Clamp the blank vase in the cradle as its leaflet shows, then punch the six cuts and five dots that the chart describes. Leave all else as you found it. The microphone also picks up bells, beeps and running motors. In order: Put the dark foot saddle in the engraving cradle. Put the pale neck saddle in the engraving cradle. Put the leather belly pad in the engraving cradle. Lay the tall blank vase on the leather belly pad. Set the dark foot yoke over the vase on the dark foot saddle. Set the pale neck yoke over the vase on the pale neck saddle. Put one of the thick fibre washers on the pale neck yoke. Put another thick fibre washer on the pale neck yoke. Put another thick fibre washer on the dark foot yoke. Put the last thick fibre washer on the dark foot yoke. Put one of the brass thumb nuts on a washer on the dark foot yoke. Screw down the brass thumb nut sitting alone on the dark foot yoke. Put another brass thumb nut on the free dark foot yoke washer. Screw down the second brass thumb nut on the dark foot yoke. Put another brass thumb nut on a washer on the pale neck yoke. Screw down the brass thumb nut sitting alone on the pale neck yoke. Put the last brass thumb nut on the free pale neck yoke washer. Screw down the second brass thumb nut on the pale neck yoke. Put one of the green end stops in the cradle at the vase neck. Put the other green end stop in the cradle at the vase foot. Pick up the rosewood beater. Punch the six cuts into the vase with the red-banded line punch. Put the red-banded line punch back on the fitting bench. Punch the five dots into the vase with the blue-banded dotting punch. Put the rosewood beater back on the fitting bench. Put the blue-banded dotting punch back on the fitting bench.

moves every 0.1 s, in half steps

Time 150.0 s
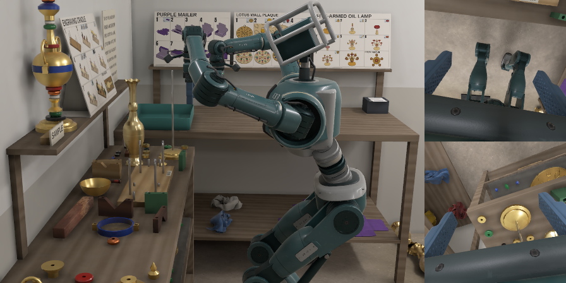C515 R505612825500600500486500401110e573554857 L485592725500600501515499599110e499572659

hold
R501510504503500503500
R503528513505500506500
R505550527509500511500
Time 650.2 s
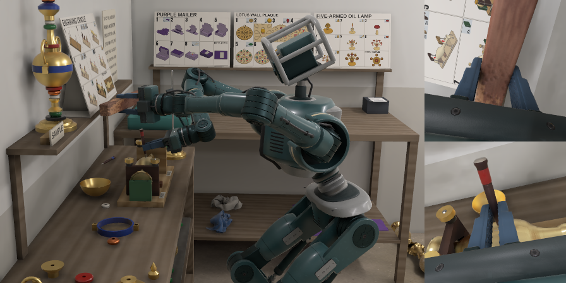C515 R442631713404528503503499600010e484584779 L427588687407505536506600500036e531576614

R499486498
hold
R499500498
R500504500
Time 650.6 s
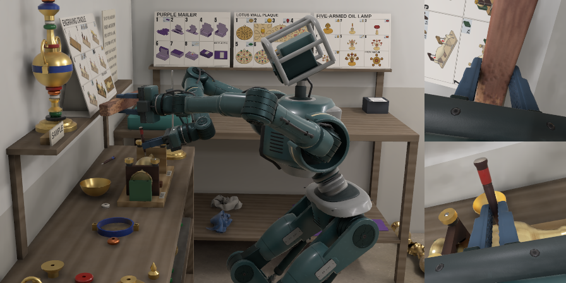C515 R442629713404528503503500600010e484583779 L427588687407505536506600500036e531576614

R500508500e500498494
R500508500
R500508500
R501508502
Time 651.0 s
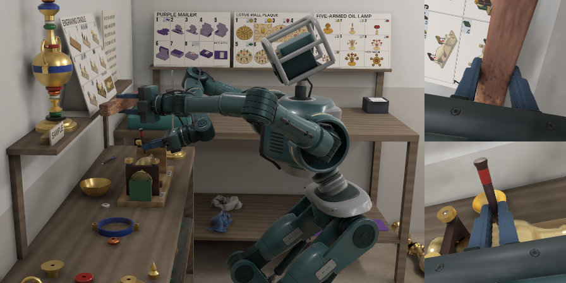C515 R442631713404528503503500600010e484584779 L427588687407505536506600500036e531576614

hold
hold
R500496500500500497500
R500490500
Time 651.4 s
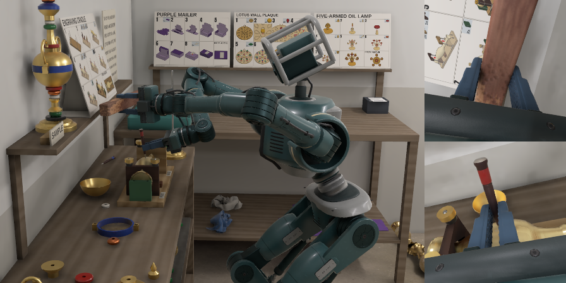C515 R442631713404528503503500600010e484584779 L427588687407505536506600500036e531576614

R501488502500500500500
R501492502
R502498499
R502502499
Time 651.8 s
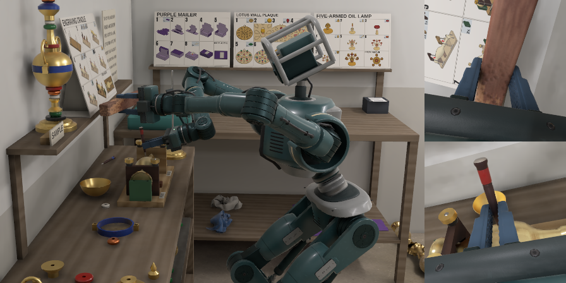C515 R442629713404529503503500600010e484583779 L427588687407505536506600500036e531576614

R502506499
R501510502
R501510502
R500508500
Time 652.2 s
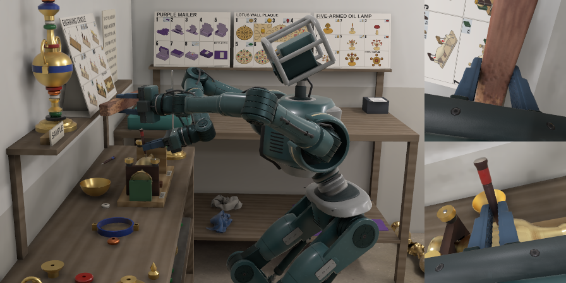C515 R442631713404528503503500600010e484584779 L427588687407505536506600500036e531576614

R500506500
R500506500500500500500
hold
hold
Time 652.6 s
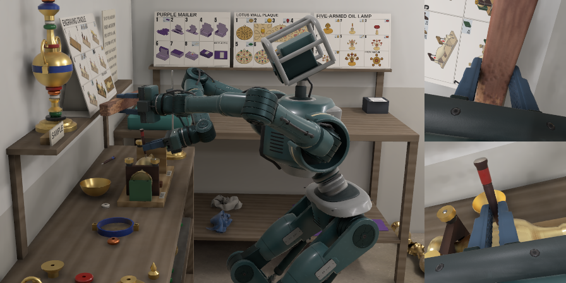C515 R442631713404527503503500600010e484584779 L427587687407505536506600500036e531576614

R500496500
R499490498
R497486500
hold
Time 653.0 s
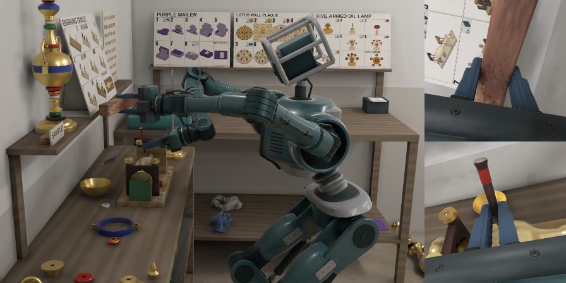C515 R442629713404528503503500600010e484583779 L427588687407505536506600500036e531576614

R500498500
R500504500
R500508500
R500510500
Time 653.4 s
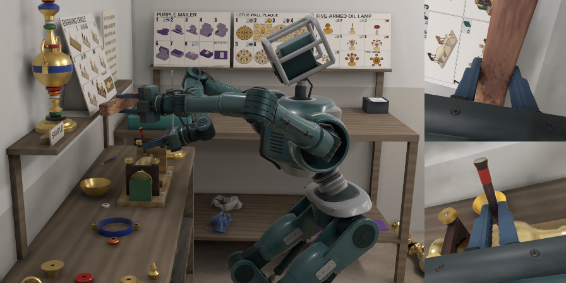C515 R442630713404528503503500600010e484584779 L427588687407505536506600500036e531576614

R502508499
R502506499
hold
R501506502500500497500
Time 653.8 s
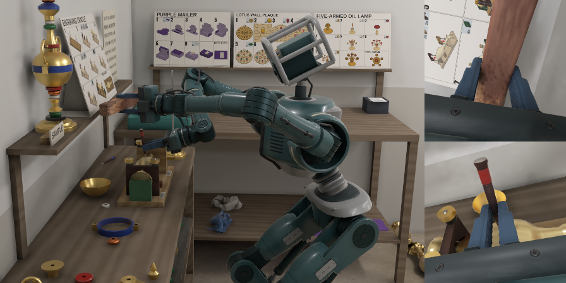C515 R442631713404528503503500600010e484584779 L427587687407505536506600500036e531576614

hold
hold
L504600499e475574477
L510702499e456648464
L507652499501502502500
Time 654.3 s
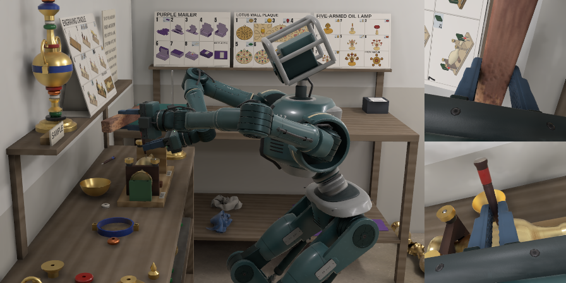C515 R442631713404528503503500600010e484584779 L428607687407505536506600500036e527589610

L497448500501502502500
R500504500 L493316504493502498500
L497350503e536380532
L500446500e516452515
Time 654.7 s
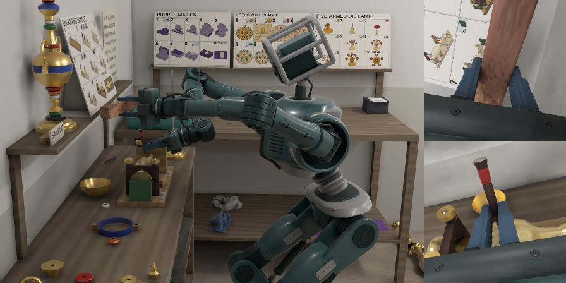C515 R442631713404528503503500600010e484584779 L428588687407505537505600500036e531577613

L497502497500500500500e501494502
hold
hold
hold
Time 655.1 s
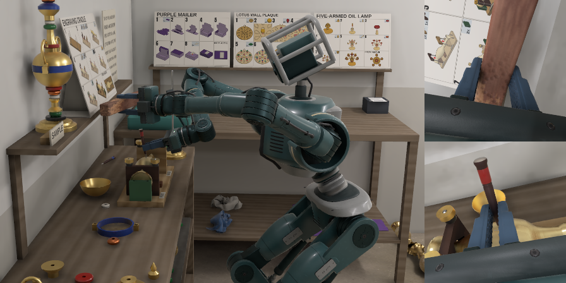C515 R442631713404528503503500600010e484584779 L427588687407505537505600500036e531576614

R502486499 L510500487502496499500
R508468501500500500500 L519500470502492499500
R530460504500500503500e512472505 L534498450501486502500
R551470507500498503500e513474502 L543498437500482500500
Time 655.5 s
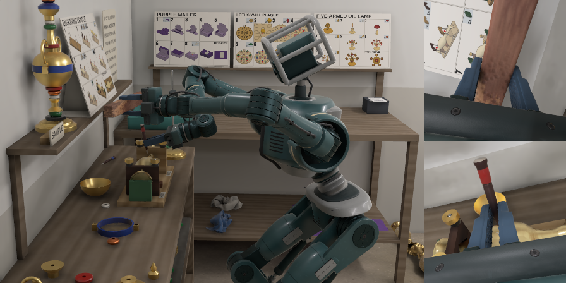C515 R445626713404528503503500600010e485581780 L431588681405505531505600500036e535575610

R546492511499498490500 L553498423500478500500
R530514516499500474500 L557498416500478500500
R518526521500502466500 L557500414500476500500e566498457
R517526520500500466500 L557500414500476500500e567500461
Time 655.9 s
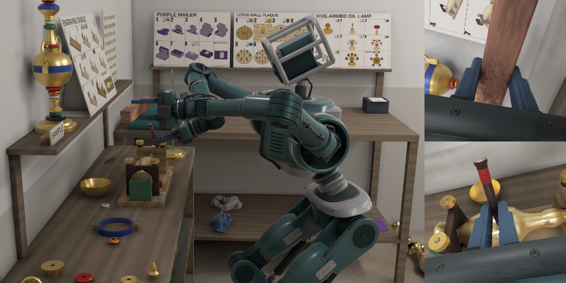C515 R452627716409542502502500600010e486580784 L443588664401505516505600501036e548575601

R518526521498500467500 L559498415500476500500e565504462
R518524518498500467500 L556498418501476502500e562510465
R516522515499500472500 L548500430501480502500
R512516514500500479500 L540500442500484500500
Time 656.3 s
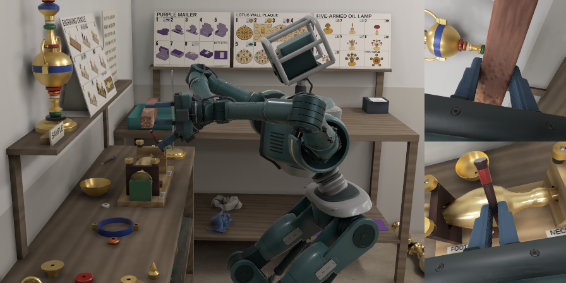C515 R456632720421561501502500600010e487582791 L454588648400505500505600502036e560576594

R508512509500500484500 L527498461500488500500
R505506506499502490500 L516498476500492500500
L508500488
hold
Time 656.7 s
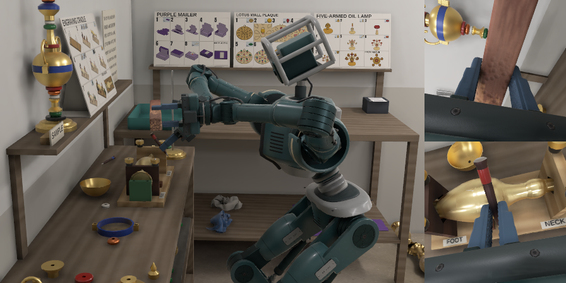C515 R457634722426567502503500600010e488583794 L458588642400505494505600502036e565578591

R500500500
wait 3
L500498500
hold
hold
R497496497501498507500 L489498515500504500500
R493490492500498513500 L478498532502508499500
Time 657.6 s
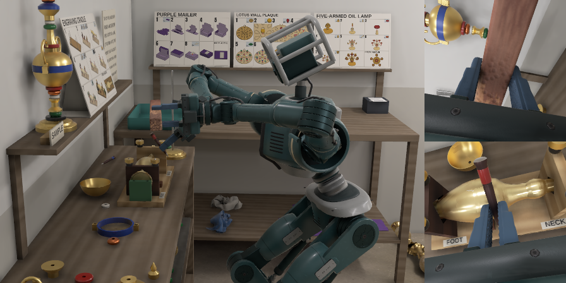C515 R457634721425566502502500600010e488583793 L458588643400505495505600502036e565578592

R488482486500500521500 L464498550502512499500
R483478483501500528500 L454498563501518502500e451482529
R480474480502500536500 L446500575501522502500
R480472480502500536500e496486461 L441500582500524500500
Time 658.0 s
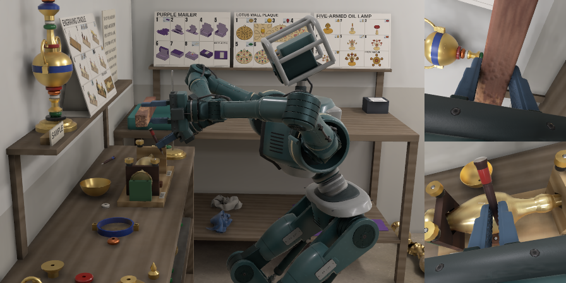C515 R453630718414551502502500600010e487581788 L448588655400505507505600502036e554575597

R482470479500500537500e498484457 L440498586500524500500
R479472479502500536500 L440498586500524500500
R464486483501500526500 L440498586502524499500
R451504486 L443498581502522499500
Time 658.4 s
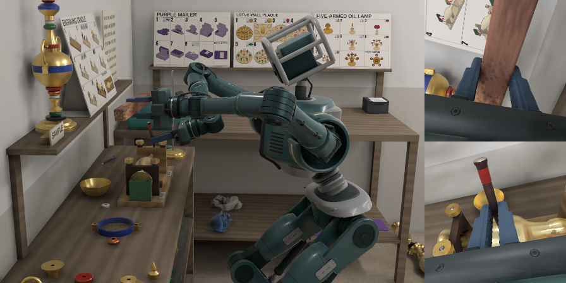C515 R448625714404529502502499600010e486580780 L435588673403506524507600501036e540574606

R458518494500500500500 L452498570500520500500
R473524497499498496500 L462498557500516500500
R489524499 L474498538500510500500
R497520500 L486498523500506500500
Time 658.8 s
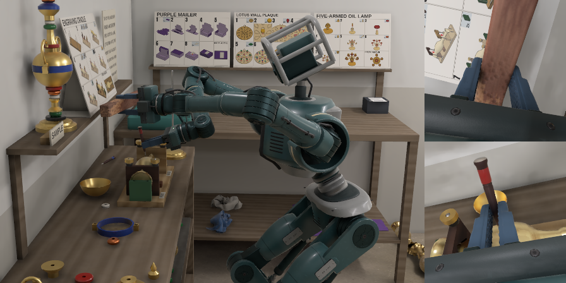C515 R441629713405530502502500600010e484583780 L427588685406507535508600500036e532575614

R500516500 L492498509
R500510500 L497498503501502502500
R501506502
hold
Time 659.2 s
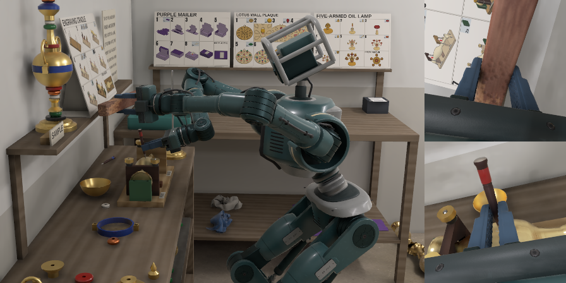C515 R441631713404529501502500600010e484584780 L426588687407506536507600500036e530576614

hold
L507604499499500498500e478570477
L516708500e460646460
L510638499e473600475
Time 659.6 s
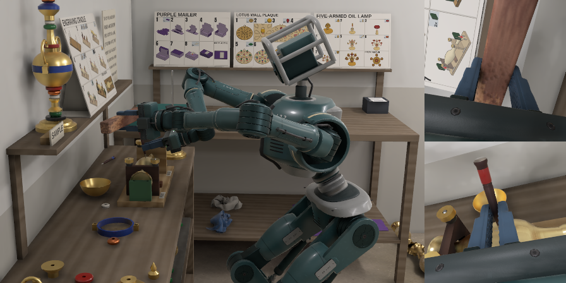C515 R442631713404529502502500600010e484584780 L427608686407507536508600499036e526590611

L496432501e515450511
R503506500500500497500 L490312506e540352540
L494360502e534390534
L499458498499500498500e515460514
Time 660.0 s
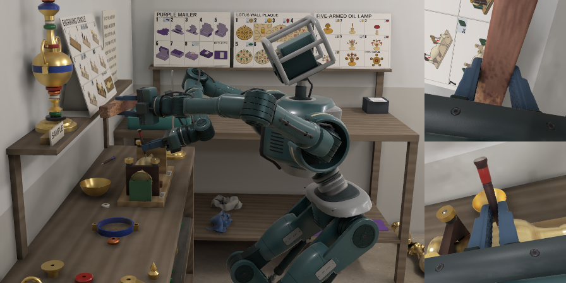C515 R442631713405530502502500600010e484584780 L426588687407506536507600500036e531576615

L497502497
hold
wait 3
L499502498
hold
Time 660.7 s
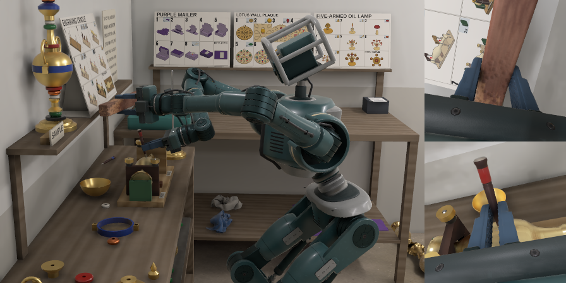C515 R442631713405530502502500600010e484584780 L426588687407507536507600500036e531575615

hold
hold
R502486499 L510498487500496500500
R507470499500500500500e510478505 L521498469500492500500
R531458502500500506500e511472501 L535498449500486500500
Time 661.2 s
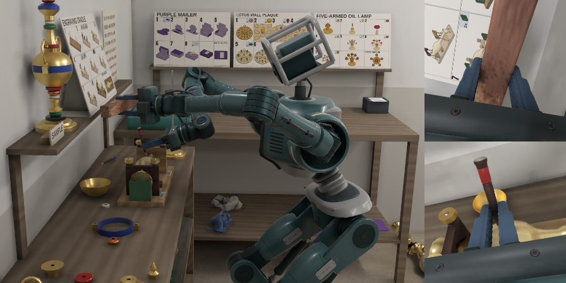C515 R442628713405530502502500600010e485583780 L428588684406507534507600500036e533575613

R553468507e510476497 L546498437501482502500
R549492514501500492500 L554498427501480502500
R531514518500500476500 L559500418502478499500
R520526520498502467500 L560500414502476499500
